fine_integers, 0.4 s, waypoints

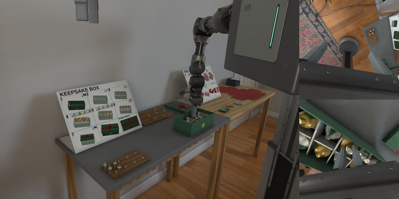R 97 -577 67, 0 -1 -100, -4 -100 1, 16. L 570 119 574, 1 0 -100, 0 -100 0, 110. Base. Camera 484 586 546, -9 -95 -31, -100 9 3
9742,-57712,6683,31334,-686,45,1632,56977,11891,57379,31404,-24,113,11000,0,0,0

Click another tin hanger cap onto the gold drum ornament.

9697,-57674,7157,31332,-676,38,19,57061,11812,57338,31414,-32,63,11000,22,114,-2
